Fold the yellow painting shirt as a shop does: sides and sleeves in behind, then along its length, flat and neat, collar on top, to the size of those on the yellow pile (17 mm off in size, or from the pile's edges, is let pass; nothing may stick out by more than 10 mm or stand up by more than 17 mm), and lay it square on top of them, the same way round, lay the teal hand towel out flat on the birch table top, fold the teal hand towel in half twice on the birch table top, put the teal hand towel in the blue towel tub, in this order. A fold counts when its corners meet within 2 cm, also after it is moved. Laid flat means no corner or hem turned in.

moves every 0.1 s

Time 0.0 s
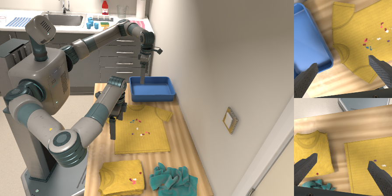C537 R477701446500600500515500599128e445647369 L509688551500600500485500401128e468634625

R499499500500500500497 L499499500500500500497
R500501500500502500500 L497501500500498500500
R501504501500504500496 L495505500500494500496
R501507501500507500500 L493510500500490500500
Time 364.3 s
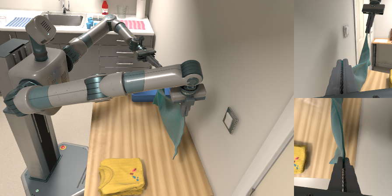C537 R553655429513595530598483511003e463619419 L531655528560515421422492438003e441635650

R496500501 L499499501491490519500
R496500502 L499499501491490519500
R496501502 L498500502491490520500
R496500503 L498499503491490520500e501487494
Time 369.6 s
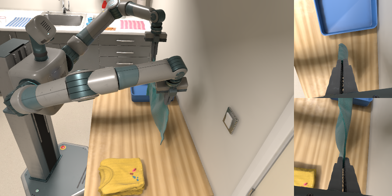C537 R536660454503592538599491512003e452608404 L522660560501600492599500513003e454602618

R489500494499504500500 L506500496502504498500
R479501489498509499500 L514500492503508497500
R472501485497512499500 L520501488505511497500
R469501484497513499500 L521501486505512496500
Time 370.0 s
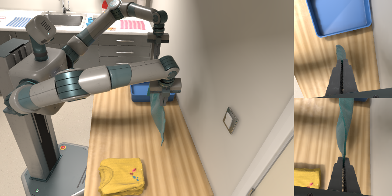C537 R530661451508593535600491502003e446604398 L527661557503600495600497504003e457602614

R470502485497513500500e474489473 L521502485505513496500
R471502487497513500500e475491476 L521502486505513496500
R471502488497513500500 L521503485505513496500
R471503489497513500500e477492481 L520502485505512496500
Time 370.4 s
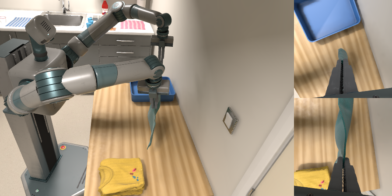C537 R520662447514594530599490486003e435599389 L534662552507600500599493488003e462602606

R471502489497513500500e479495480 L519502484505512496500
R472502490497512499500e480496482 L518502483505513496500
R473502491497512499500e481497484 L518503482505513496500
R473503492497513500500e483499485 L517504481505513496500
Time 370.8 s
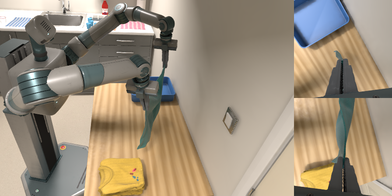C537 R511663444519595524595488472003e426596382 L541663546512599505596490473003e467602598

R474503492497513500500 L517503481505512495500
R474503493497513500500 L516503480505513495500
R474503493497513500500e484495492 L515503480505513495500e510501476
R474503494497513500500e487498491 L514503479504513496500e509501477
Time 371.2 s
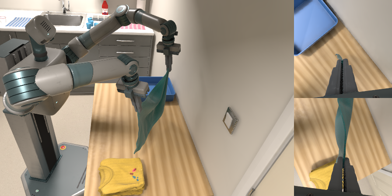C537 R502664441522596517590487458003e419594379 L547664539518598509590487458003e470603591

R475504495497513500500e488498492 L513503477503513496500
R475504495497513500500e490499493 L513504475502513496500
R475504497497513500500e491499494 L513505474501513495500
R474504498497513500500e491498496 L513505473500513495500
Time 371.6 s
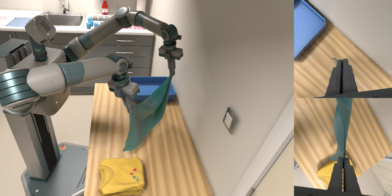C537 R493666440525596510582485445003e415593376 L552666530524597508582484445003e473603584

R473505499497513500500e493498497 L513504470500513495500
R473505500497513500500e495499498 L512504469500513496500
R473505501496513499500e496498500 L513505468500513496500
R474505501496513500500e498498501 L513505467500513495500
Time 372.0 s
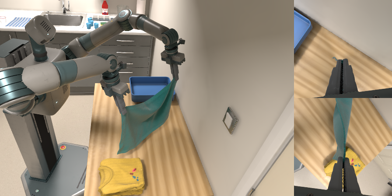C537 R485668440527596502572482433003e411592375 L556668519529596504572481433003e476605578

R474505503497513500500e501499502 L512506466500513495500
R474505503497513500500e501496504 L512506466500513495500
R475506504497513500500 L511506466500513495500
R476506505497513500500 L511506466500513495500
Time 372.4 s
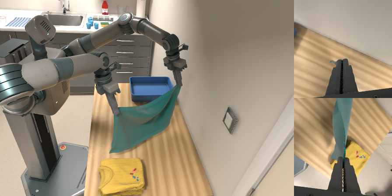C537 R476671441526596495561479423003e410591376 L560671507534594499559478423003e478608571

R477506506497514500500e503491513 L510506467500513495500
R478506506496514500500e507495511 L510505468500513496500
R480506506496513500500e509495513 L509506469500513496500
R482506506497513500500 L507506469500513496500
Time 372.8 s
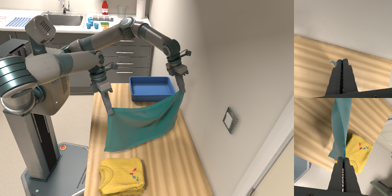C537 R469673443525596486548475416003e411588380 L564673495538592494546475414003e481612564

R484506507497513500500 L506506471500513495500
R486506507497513500500 L505506472499513495500
R488506508497512500500 L504505474499511495500
R489506508497511500500 L503505476498510496500
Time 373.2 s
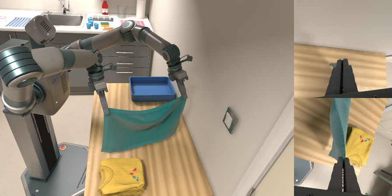C537 R465675445523595479534472410003e413583387 L566675485542590488532473409003e483615560

R489506509497510501500 L503506476498509497500e504509488
R490506509497509501500 L503505477498509497500
R490506509497509501500 L502506477498509497500
R491506510497509501500 L501506479499509496500
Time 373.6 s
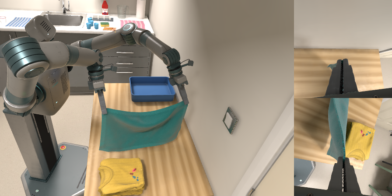C537 R462678448519595473524469408003e416580395 L567678477543588481521470407003e484617556

R491506511498509501500 L501506479498509496500
R492506511498509501500 L500506480498509497500
R493506511498509501500 L500506481498509497500
R494506511497509501500 L499506482498509497500
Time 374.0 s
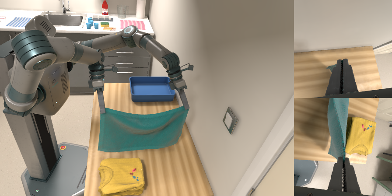C537 R459680452514594469515467407003e419578403 L567680470544586475510468406003e485621555

R496504508 L499504488
hold
hold
hold
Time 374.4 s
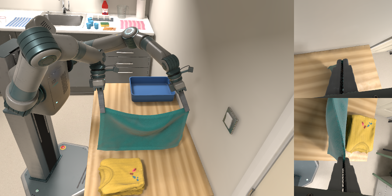C537 R459681453513594467511466407003e421577407 L567681468544585472506467406003e486622554

hold
hold
R499499501
R500499502 L499499502
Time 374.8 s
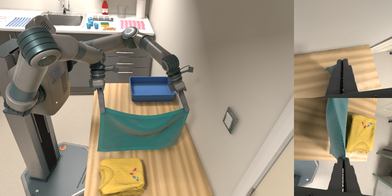C537 R459681453513594467511466407003e421577407 L567681468544585472506467406003e486622554

hold
hold
hold
hold
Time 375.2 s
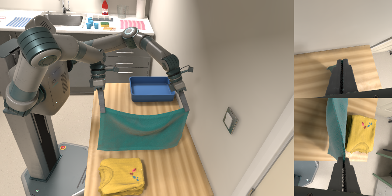C537 R459681454513594467511466407003e421577408 L567681468544585472506467406003e486622555

hold
hold
hold
hold
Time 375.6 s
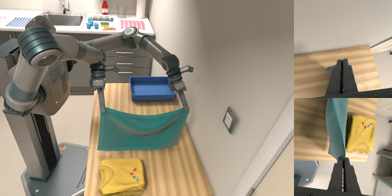C537 R459681454513594467511466407003e421577408 L567681468544585472506467406003e486622555

hold
hold
hold
hold
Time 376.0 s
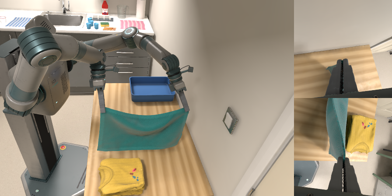C537 R459681454513594467511466407003e421577408 L567681468544585472506467406003e486622555

hold
hold
hold
hold
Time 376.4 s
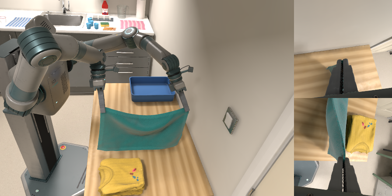C537 R459681454513594467511466407003e421577408 L567681468544585472506467406003e486622555

hold
hold
hold
hold
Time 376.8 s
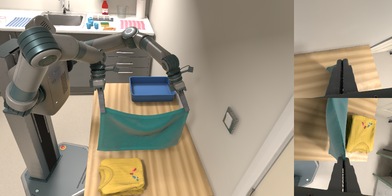C537 R459681454513594467511466407003e421577408 L567681468544585472506467406003e486622555

hold
hold
hold
hold
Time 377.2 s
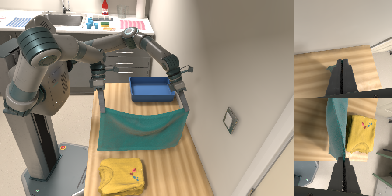C537 R459681454513594467511466407003e421577408 L567681468544585472506467406003e486622555

hold
R497500501 L501500502500501499500
R495502502 L504502504
R494504504 L506504506
R494506505500501501500e505500508 L505506507499500500500
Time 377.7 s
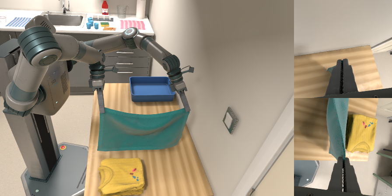C537 R458682454513594467511466407003e421577408 L569683469544585472505467406003e486623555

R495507507 L504507508
R495509508 L502508509498500500500
R496511509500500501500 L500510510498501499500e503505510
R496513511 L498512512
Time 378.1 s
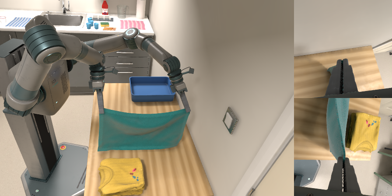C537 R457686457511594467511466407003e423577412 L570686472544585470505465406003e487625558

R496515514500500501500 L497515514498501499500
R496518516500500501500 L497518516
R496520517 L497520518498501500500
R496520518500500501500 L496520518498501500500
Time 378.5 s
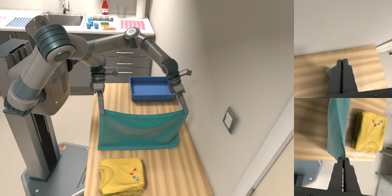C537 R456692462510594467512466407003e429578419 L570693477544584469504463407003e488627565

R495519518 L496519518
R496518518 L495518518498500500500
R496519518499501500500 L495518518
R496519519 L496518519e500508518
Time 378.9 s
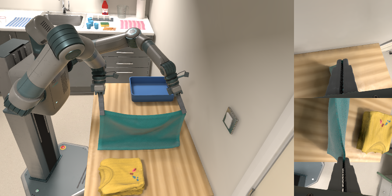C537 R455699469509594466512465407003e435580427 L569699484544583467504461408003e488630573

R495519520 L496518520499501500500e500508517
R495518521 L496518520
R495518520500500500500 L495518520
R496518521e512510531 L495518520499500500500
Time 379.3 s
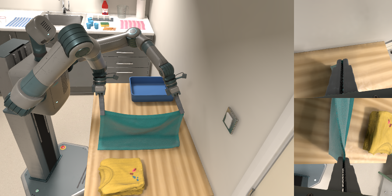C537 R454706476509593465511464407003e439583438 L568706491544583466503461408003e488632580

R496519521499500500500 L495518521
R495518521 L495518521498500499500
R495518521 L495518521
R495518521 L495517521
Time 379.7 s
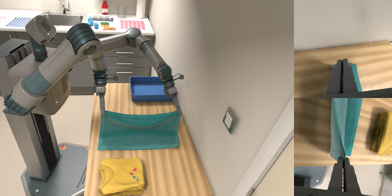C537 R453713484509593464511463408003e443586449 L567713499545582464503459409003e487635588

R495518520500500501500 L495517520499501500500
R496518520 L495517520
R496517519499500500500 L496517519e497511516
R496517519499500500500e513520522 L496516519499500500500e497509515
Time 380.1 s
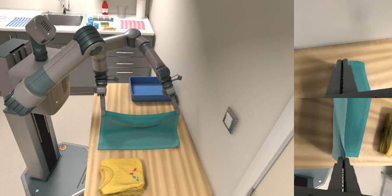C537 R452719491508593463512463408003e447591459 L566719506544582464503458409003e486639594

R495517519e519526514 L495516519
R495517519e524532508 L495517519499500500500
R496517518e525535506 L496517519
R496517519e524536506 L496517518499501499500
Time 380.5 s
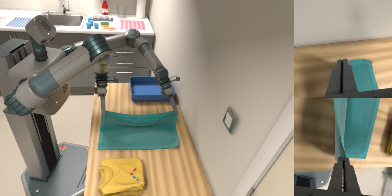C537 R451725498508593463512462408003e453601463 L565725513544581463503457410003e485642600

R496517519500500501500e523538506 L495517519499501499500
R495518519e522539507 L495517519498500499500
R496517519e521539506 L496516519
R496517519e519539507 L496516518499500500500
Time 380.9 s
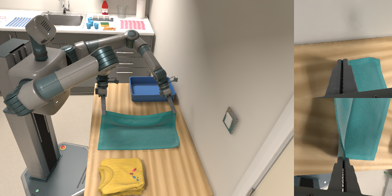C537 R450731505507592463512462408003e461614466 L564732520545580461502455410003e483646606

R496517518e517539507 L496516518499501500500
R496517518e512534511 L495516518
R496516518500501501500e511533509 L495515517
R496515518e511535507 L495514517499500500500
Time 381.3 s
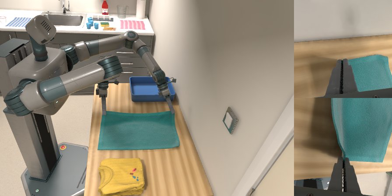C537 R450737511506593463512462408003e466626469 L563738526545580460502455411003e481649611

R496514516e511537505 L496513516
R497513515e510538505 L497513516498500499500
R496512515e507532507 L496512515
R496511515e505531508 L496512515
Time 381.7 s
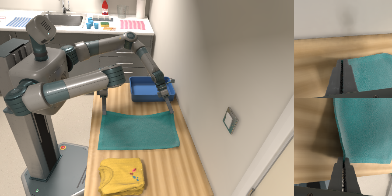C537 R449742517505593463512462408003e469638471 L562743532545579459501453412003e479653615

R496510514e504526506 L496510514499500500500
R497510512e503526506 L496509513498501500500
R497509512e502525507 L497508512
R497509512e501524508 L497508512
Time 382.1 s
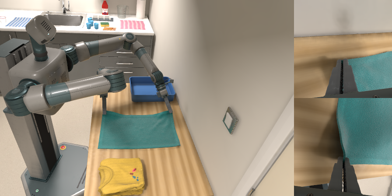C537 R448746522505593463512462408003e470647474 L562746537545579457501452412003e477655619

R497508512e501521506 L497507511498500499500
R497507511e500520507 L496506511
R497507510e500521506 L496506510498500499500
R497506510500500500500e500521505 L497506509
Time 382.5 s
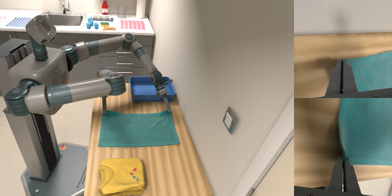C537 R447749526505593463512462408003e470654477 L561749541545577456500450413003e475658622

R498506509e500523504 L497506509498501500500
R498505508e500525502 L498504508e497509505
R498503505e501520499 L498502506
Re500512501
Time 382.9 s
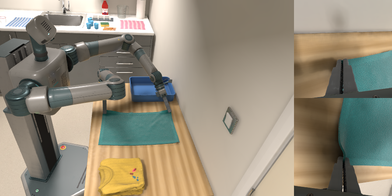C537 R447751529505593463512462408003e470662478 L561751544545577454500449414003e473660625

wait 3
L498499499
hold
hold
L497498497
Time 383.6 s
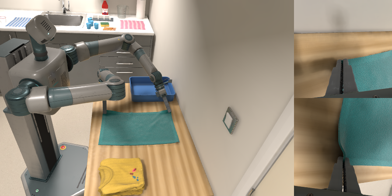C537 R447751529505593463512462408003e470663478 L561751544545577454500449414003e473660625

hold
hold
hold
hold
R497500498 L499499498
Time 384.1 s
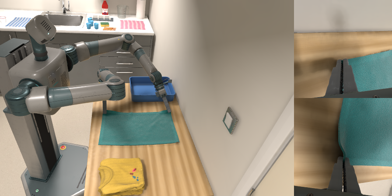C537 R447751529505593463512462408003e470663477 L561751543545577454500449414003e474659625

R495501497
R493501497 L500499497
R493501497
R494500498
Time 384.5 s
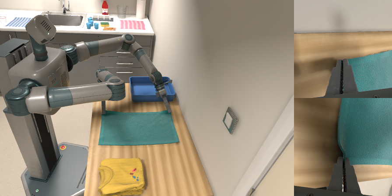C537 R445751528505593463512462408003e470663477 L561751543545577454500449414003e474660624

R495500498 L499499499
R496500499
R496499499500500500507 L499499499500500500510
R497499500e500504500 L499498500500500500507
